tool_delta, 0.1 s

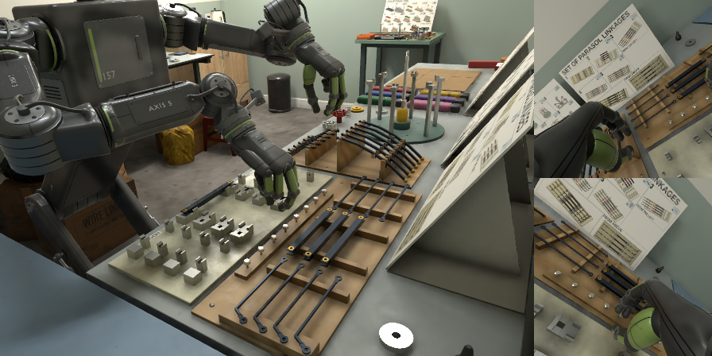R -2 361 664, 2 100 -2, 83 -3 -56, 16, tips 15 31 124, 24 63 126, 7 62 125, -10 40 66, -21 39 60. L 108 246 865, 0 100 0, -83 0 55, 14, tips 15 -32 124, 24 -61 125, 6 -61 125, -10 -40 66, -21 -39 59. Base. Camera 420, -2 43 90, 100 6 0

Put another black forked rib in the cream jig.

R500556502501500500499t499500500i500499500m500500500r500500500l501499500 L500500500500500500501t500500500i500500500m500500500r500500500l500500500 B500500500
